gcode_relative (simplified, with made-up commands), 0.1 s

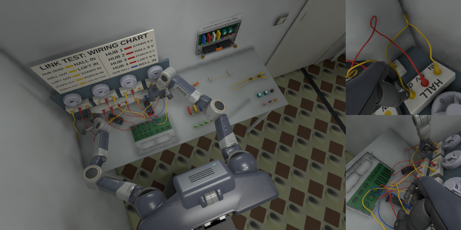R 622 -1 280, 1 -17 -99, 8 98 -17, 14, tips 17 26 107, 17 67 108, 7 44 74, -10 41 66, -21 39 60. L 745 432 214, 98 18 -2, 7 -25 97, 0, tips 15 -40 125, 16 -56 126, 6 -45 64, -10 -43 56, -22 -42 52. Base. Camera 57 90 1474, 34 -11 -93, -37 -93 -3

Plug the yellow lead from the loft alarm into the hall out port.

T1 G91 G1 X0.7 Y0.2 Z-0.4
T2 G91 G1 X-3.7 Y1.2 Z-0.3 A0.0 B0.0 C0.0 S0.2
T2 M100 (middle) 0.0 0.0 1.2
M100 (base) 0.0 0.0 -0.1
